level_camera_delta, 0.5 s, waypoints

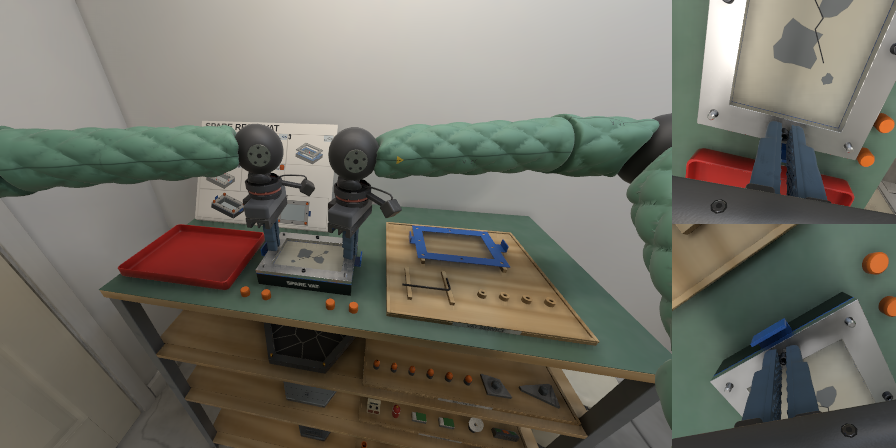R 31 322 422, 0 100 0, -47 0 -88, 7. L -141 321 450, 0 100 0, -13 0 -99, 7. Base. Camera 378, 0 51 86, 100 0 0

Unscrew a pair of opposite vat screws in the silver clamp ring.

R500502500500500500515 L499503501500500500515 B500500500
